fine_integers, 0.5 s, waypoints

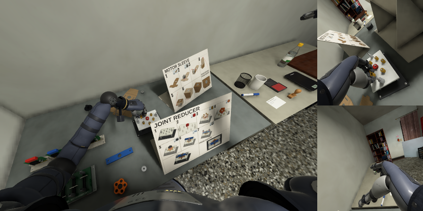R 470 -467 585, 91 -5 -40, 8 -95 31, 96, tips 15 -12 123, 21 106 124, 4 106 125, -13 107 122, -28 104 102. L 500 80 86, 3 -5 -100, -36 93 -6, 4, tips 15 -38 124, 24 -61 125, 6 -54 125, -10 -43 56, -22 -42 51. Base. Camera 125 -5 654, 62 -4 -79, -6 -100 0
47009,-46746,58453,24375,3548,15759,9600,1495,-1203,12306,2112,10566,12424,395,10634,12532,-1255,10670,12162,-2815,10437,10222,50041,8042,8609,-5700,30642,-835,408,1471,-3810,12396,2399,-6063,12481,595,-5373,12472,-1002,-4295,5591,-2205,-4153,5068,0,0,0

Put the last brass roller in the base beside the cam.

47013,-46740,58451,24375,3549,15760,9600,1492,-1200,12307,2112,10562,12425,393,10631,12533,-1256,10666,12164,-2816,10434,10224,50017,8021,7525,-5695,30643,-836,0,1594,-4397,12258,2286,-5491,12296,598,-5396,12485,-1029,-4273,5609,-2175,-4153,5063,0,3,-2
